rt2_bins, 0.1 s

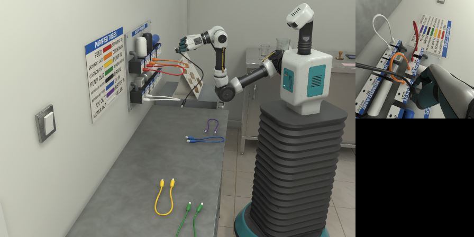R 545 -350 1236, 56 -71 -42, 79 61 3, 2, tips 15 35 123, 16 59 124, 6 45 62, -10 42 56, -22 41 51. Base. Camera 1140 1443 1668, -29 -87 -40, -95 31 0

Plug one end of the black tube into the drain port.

0 128 129 128 128 128 128 255 128 128 128 128 128 128 128 128 128 128 128 128 128 128 128 122 120 124
